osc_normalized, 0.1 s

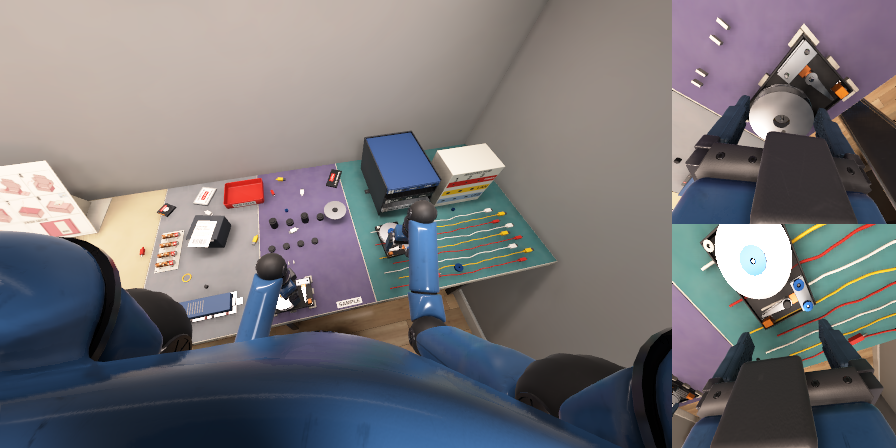R 490 -181 74, 0 1 -100, 8 -100 -1, 94. L 286 206 41, 0 0 -100, -64 -77 0, 93. Base. Camera 98 10 821, 52 7 -85, 14 -99 0

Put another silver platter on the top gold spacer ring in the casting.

[0.000, 0.000, 0.000, 0.000, 0.000, 0.000, -1.00, -0.001, -0.004, -0.011, 0.000, 0.000, 0.000, -0.79, 0.000, 0.000, 0.000]
